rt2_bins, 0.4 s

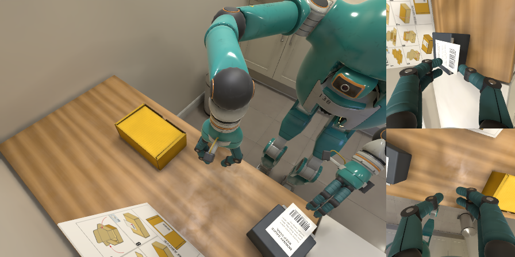R 621 -185 181, 3 1 -100, 29 -96 0, 24, tips 0 -23 146, 12 18 146, -12 19 146. L 532 74 111, 77 -19 -61, -60 14 -79, 30, tips 0 24 146, 12 -23 147, -12 -23 147. Base. Camera 858 -69 655, -46 -38 -80, -65 76 1

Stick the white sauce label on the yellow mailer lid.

0 128 128 128 128 128 128 205 128 128 128 128 128 128 128 128 128 137 126 112 128 128 130 205 128 124 128 128 131 128 128 132 128 128 128 128
